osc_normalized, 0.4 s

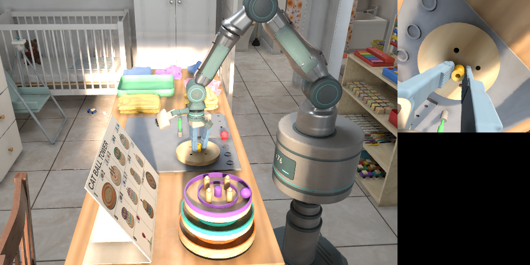R 489 -150 48, -1 0 -100, 100 8 -1, 21. Base. Camera 977 1077 823, -33 -82 -47, -93 37 1

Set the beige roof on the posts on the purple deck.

[0.067, 0.250, 0.369, 0.000, 0.000, 0.000, 0.71, 0.000, 0.000, 0.000]
